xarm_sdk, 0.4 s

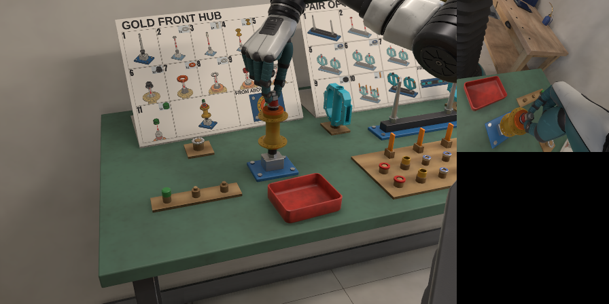R 458 -429 164, 0 0 -100, 17 99 0, 6, tips 14 32 124, 16 61 126, 6 45 63, -10 43 56, -22 42 51. Base. Camera 164 245 458, 44 -75 -50, -87 -49 -4
arm.set_servo_cartesian([458.2, -429.0, 163.9, 179.9, -0.3, 170.1])
arm.set_gripper_position(53)
arm.move_thumb(14.1, 32.1, 124.3)
arm.move_index(15.6, 60.9, 125.7)
arm.move_middle(6.5, 45.2, 63.0)
arm.move_ring(-10.1, 42.6, 55.7)
arm.move_little(-22.1, 42.0, 50.6)
base.move(0.0, 0.0, 0.0)

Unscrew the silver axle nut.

arm.set_servo_cartesian([455.6, -430.6, 164.0, 179.8, -0.1, 126.7])
arm.set_gripper_position(134)
arm.move_thumb(15.0, 25.9, 124.2)
arm.move_index(14.6, 69.0, 124.8)
arm.move_middle(6.5, 44.2, 68.2)
arm.move_ring(-10.1, 40.5, 61.8)
arm.move_little(-21.6, 39.9, 54.2)
